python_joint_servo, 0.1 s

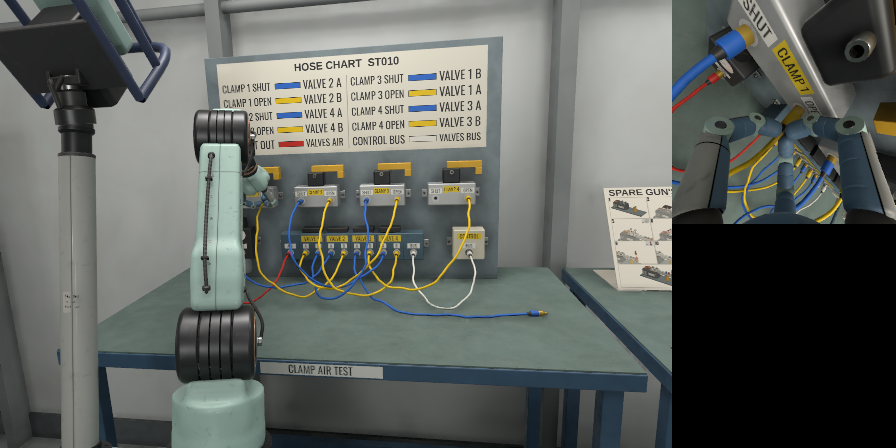R joints -18 14 74 -25 43 94, 649 130 257, 67 -5 -74, 29 -90 32, 6, tips 0 -11 132, 10 5 129, -8 7 132. Torso joints 151. Base. Camera -699 -310 463, 97 16 -19, 15 -99 -4
arm.servo_j([-0.308, 0.241, 1.299, -0.440, 0.753, 1.642])
arm.gripper.move(0.006)
arm.move_thumb(0.000, -0.011, 0.132)
arm.move_index(0.010, 0.005, 0.129)
arm.move_middle(-0.008, 0.007, 0.132)
torso.move(0.151)
base.move(0.000, 0.000, 0.000)

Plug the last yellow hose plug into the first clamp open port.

arm.servo_j([-0.311, 0.232, 1.315, -0.444, 0.749, 1.649])
arm.gripper.move(0.022)
arm.move_thumb(0.000, -0.018, 0.133)
arm.move_index(0.017, 0.010, 0.134)
arm.move_middle(-0.016, 0.009, 0.133)
